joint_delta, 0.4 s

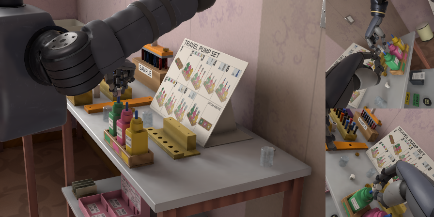R joints 114 11 -112 134 -133 76 -61, 391 48 988, 16 11 -98, 94 29 19, 10, tips 15 33 124, 24 58 126, 6 57 125, -10 43 56, -22 42 51. L joints 76 97 -86 130 139 -44 -68, 352 235 996, 11 -36 -93, -25 89 -38, 0, tips 33 -78 95, 29 -110 121, 5 -41 64, -10 -38 59, -22 -37 55. Torso joints 676. Base. Camera -430 -1013 1413, 65 68 -34, 73 -68 1

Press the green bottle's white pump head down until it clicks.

R497500496498497499500490t501513496i499493498m500492496r500500500l500500500 L500499500499500500500500t500500500i500500500m500500500r500500500l500500500 B500500500
